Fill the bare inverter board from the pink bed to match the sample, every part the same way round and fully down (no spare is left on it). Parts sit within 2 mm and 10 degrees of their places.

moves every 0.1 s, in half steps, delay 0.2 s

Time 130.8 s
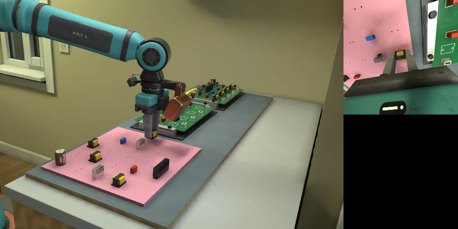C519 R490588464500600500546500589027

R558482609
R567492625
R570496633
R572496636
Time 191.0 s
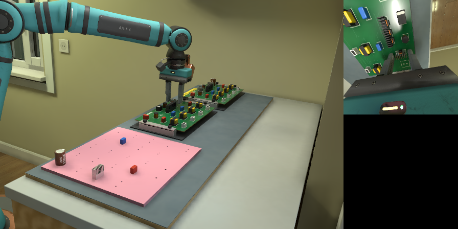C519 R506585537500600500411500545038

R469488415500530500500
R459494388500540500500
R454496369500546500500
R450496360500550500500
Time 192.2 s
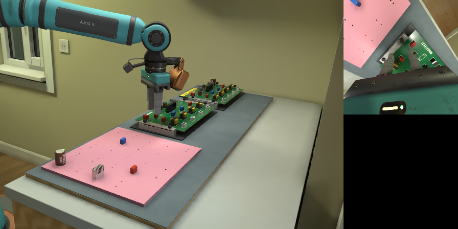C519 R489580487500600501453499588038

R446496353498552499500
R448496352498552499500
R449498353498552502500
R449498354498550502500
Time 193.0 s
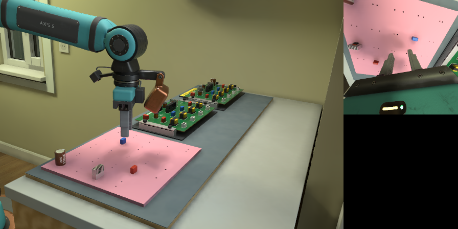C519 R473580442500600501508499600038

R456514373498546500500
R463520396498536501500
R474520429498526501500
R485514459
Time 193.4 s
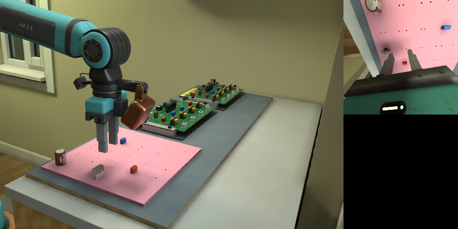C519 R465582418500600501537499593038

hold
R496502493
hold
hold
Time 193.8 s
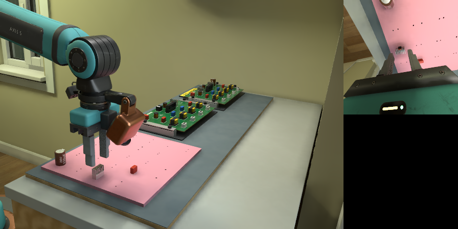C519 R463584411500600501545499589038

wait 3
R500498504
hold
R500498504
hold
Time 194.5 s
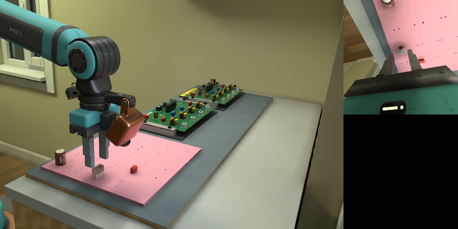C519 R463584410500600500545500589038

hold
R498506501
R498516501
R498528501
R498536501
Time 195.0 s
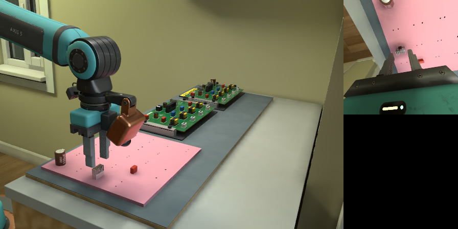C519 R463585411500600500545500589038

R498534501
R498528501
R498518501
hold
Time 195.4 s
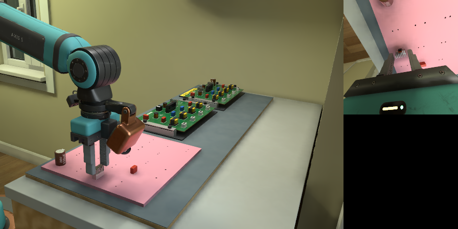C519 R463590410500600500545500589038

hold
hold
hold
R499498503500500500462
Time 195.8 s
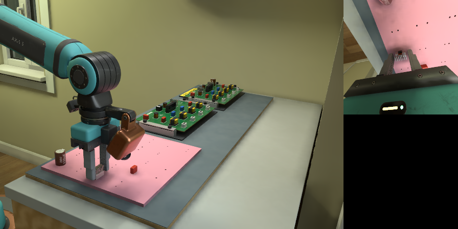C519 R463592410500600500545500589038

hold
hold
hold
R498492501
R498484501
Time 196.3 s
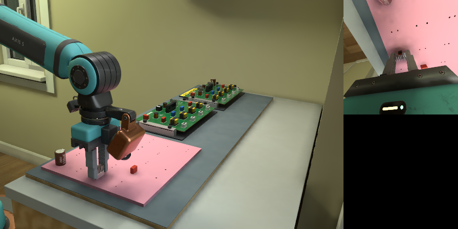C519 R463592411500600500545500589027

R498466505500502500500
R501444511500506500500
R506434530500514500500
R514438558500526500500
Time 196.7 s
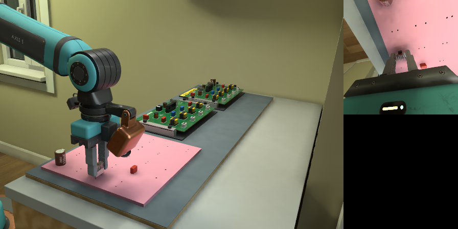C519 R463590411500600500545500589027

R525454589500538500500
R531472614500550500500
R538486631500558500500
R540494638500562500500
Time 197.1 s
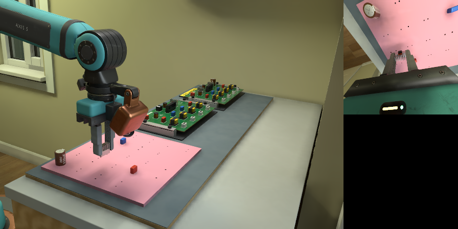C519 R465581420500600500558500582027

R539498642501562499500
R539498643501562499500
R538498642501562498500
R539498641503564499500
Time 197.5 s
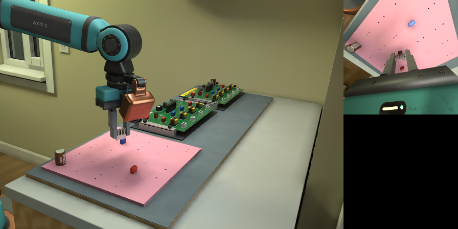C519 R472580441500600499581500559027

R539498642502564501500
R540498642502564501500
R541498642502564501500
R540498641502564499500
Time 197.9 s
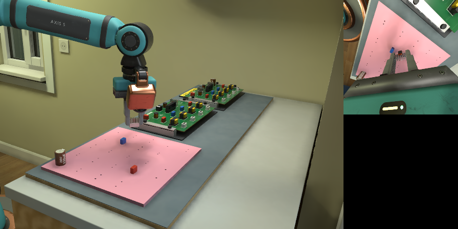C519 R478580463500600499596500528027

R539498641502564498500
R539498641502562498500
R539498639502562500500
R539500633502560500500
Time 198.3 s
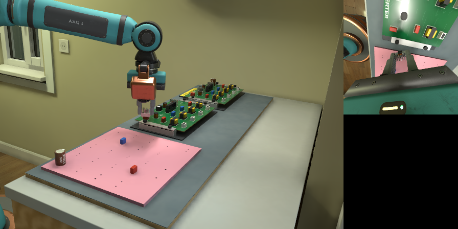C519 R485580485500600499600500493027

R533502616502552500500
R525508588502540499500
R515512558502526499500
R507512532
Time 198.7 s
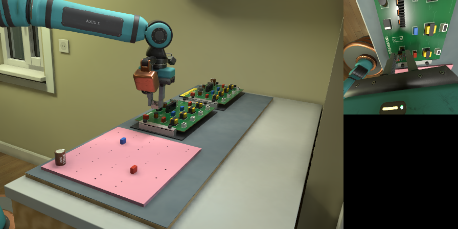C519 R491580505500600499593500463027

R502510514
hold
hold
hold
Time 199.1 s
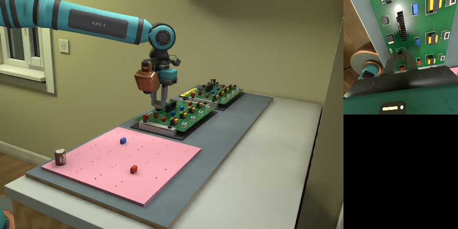C519 R493583511500600500589500455027

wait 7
R496496497
R496496496
hold
hold
hold
hold
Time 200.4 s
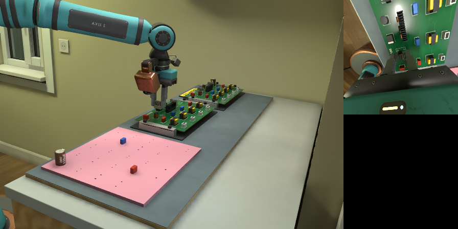C519 R492583511500600500589500455027

R499502498
R499508498
R499514498
R499516498
R497516499
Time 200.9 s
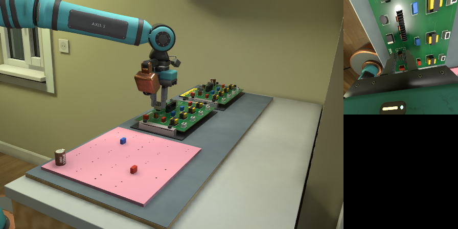C519 R493583511500600500589500455027

R497514499
R497510499
R497508499
R497508499
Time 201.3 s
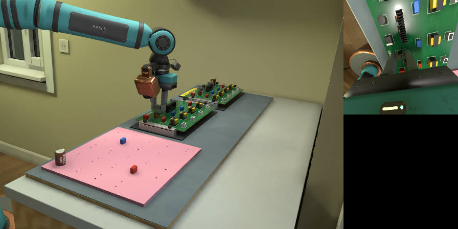C519 R493587511500600500589500455027

R497508499
R497506499
hold
hold
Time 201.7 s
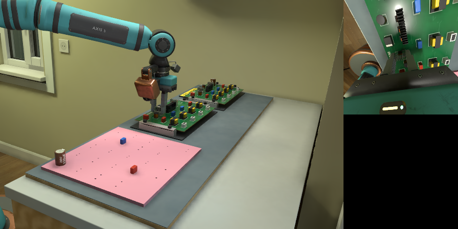C519 R493588511500600500589500455027

R497500499500502500510
R497500499500502500508
hold
R499496498500500500500
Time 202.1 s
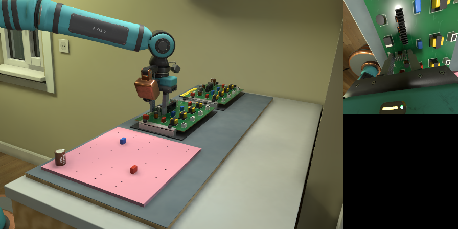C519 R493589511500600500589500455037

hold
R499488498
R497480499
R497464499
R495454496500498500500
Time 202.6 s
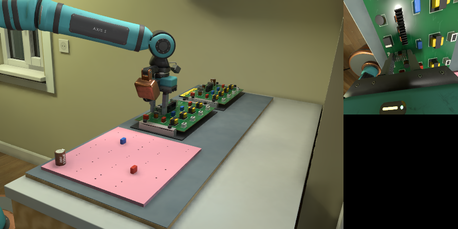C519 R493588511500600500589500455035

R488458486500492500500
R477470469500484500500
R461484443500472500500
R446492417500458500500
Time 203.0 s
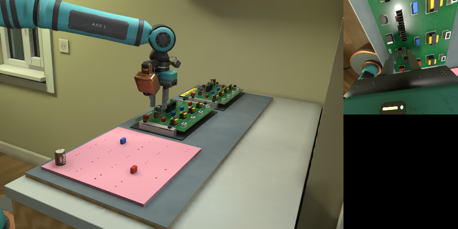C519 R492583510500600500590500456035

R432496396500448500500
R425496384500442500500
R422498380500438500500
R420498379498436500500
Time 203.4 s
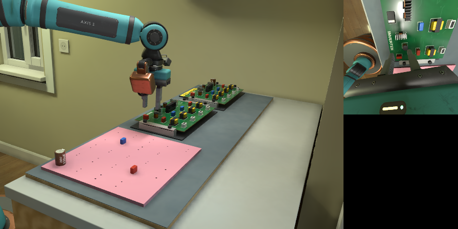C519 R486581500500600500596500474035

R419498378498436500500
R418498375498436500500
R419498376498436500500
R419498375498436500500
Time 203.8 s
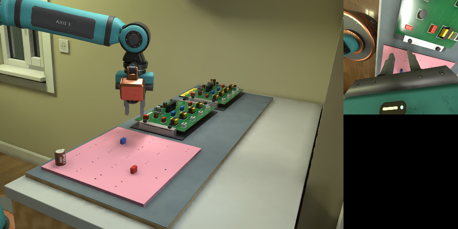C519 R474581481500600501600500507035

R418498376498438500500
R418498376498438499500
R419498378498436499500
R419498378498436499500
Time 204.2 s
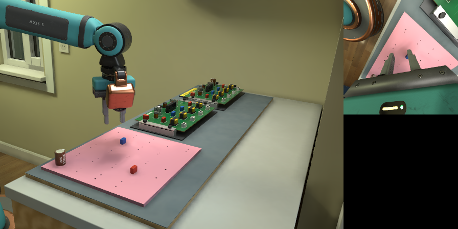C519 R461581461500600501591500541035

R420498379497436501500
R420498379499438502500
R427500388499442501500
R436504402498450501500
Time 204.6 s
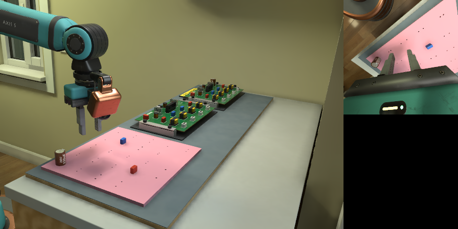C519 R447581440501600501569499572035

R453506430497464500500
R469506456497476499500
R484502477
hold
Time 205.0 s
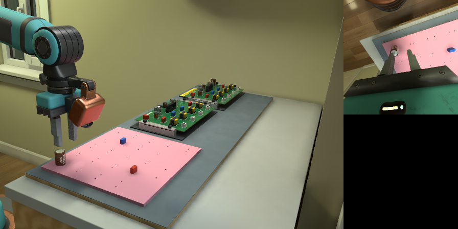C519 R439582426500600501549499587035

hold
hold
hold
hold
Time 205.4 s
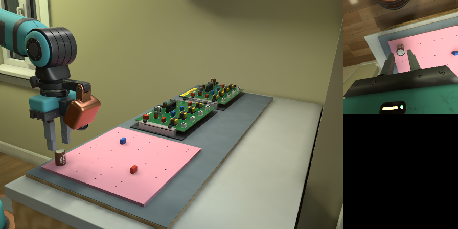C519 R437582423500600500545500589035

hold
hold
R499500503
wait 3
R498508501
R496518502
R496530502
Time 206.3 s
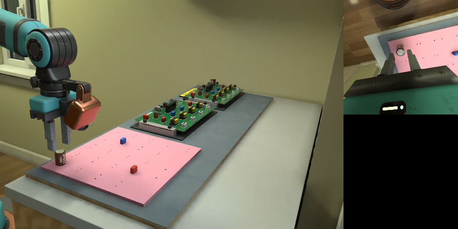C519 R437583424500600500545500589035

R498538501
R498538501
R498532501
R498520501500502500500
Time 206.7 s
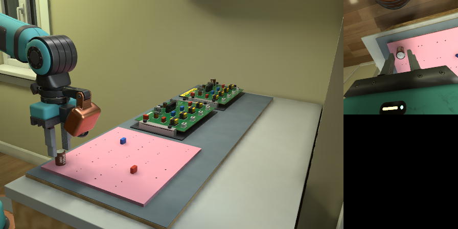C519 R437588424500600500545500589035

hold
hold
R498498501500500500500
hold
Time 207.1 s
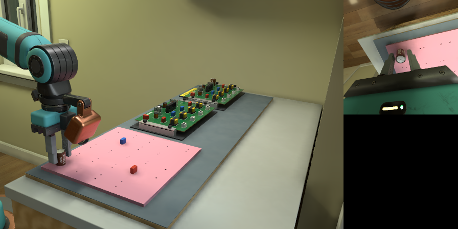C519 R437591424500600500545500589035

hold
R498498501500500500465
hold
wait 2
R498492501
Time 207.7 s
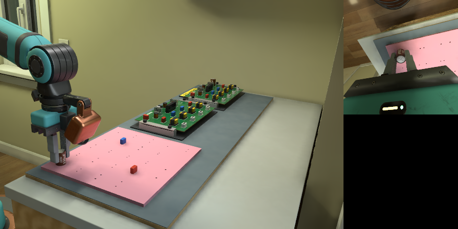C519 R437591424500600500545500589023

R498482501
R500462504500498500500
R503440510500496500500
R514426527500490500500
R529426553500482500500
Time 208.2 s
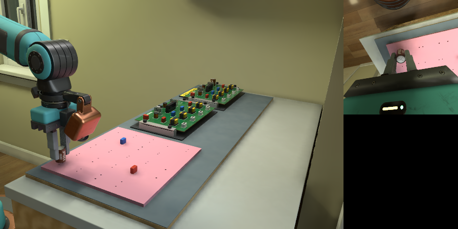C519 R437588424500600500545500589023

R546444580500472500500
R561466604500462500500
R568484619500456500500
R573492629502454499500
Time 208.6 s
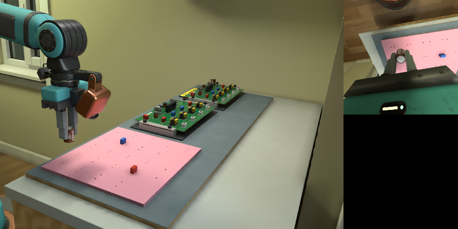C519 R443577434500600499533501594023

R575496633502454499500
R575498633502454500500
R576500632502452500500
R576500634502452500500
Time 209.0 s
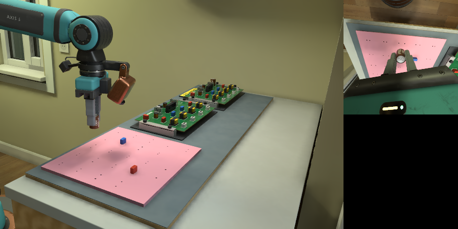C519 R455576454500600499509501600023

R575498632502452498500
R576498634502452498500
R576498633502452498500
R576500633502452500500
